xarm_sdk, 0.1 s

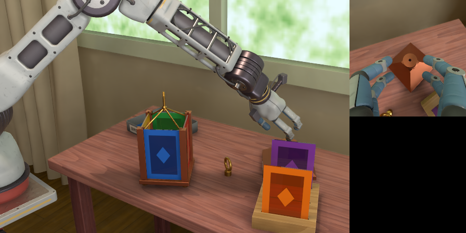R 930 -443 138, 63 -4 -78, -13 -99 -5, 59, tips 18 -37 147, 18 38 147, -18 38 147, -18 -37 147. Base. Camera -28 -1025 658, 63 66 -40, 71 -70 -4
arm.set_servo_cartesian([930.3, -443.0, 138.2, -176.0, -38.9, -10.3])
arm.set_gripper_position(399)
arm.move_thumb(18.4, -37.2, 147.2)
arm.move_index(18.4, 38.0, 147.0)
arm.move_middle(-18.4, 38.0, 146.9)
arm.move_ring(-18.4, -37.1, 147.0)
base.move(0.0, 0.0, 0.0)

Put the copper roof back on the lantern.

arm.set_servo_cartesian([947.4, -449.1, 124.4, -179.5, -40.3, -7.0])
arm.set_gripper_position(402)
arm.move_thumb(18.4, -37.4, 147.2)
arm.move_index(18.4, 37.8, 147.0)
arm.move_middle(-18.4, 38.6, 146.9)
arm.move_ring(-18.4, -36.8, 147.0)
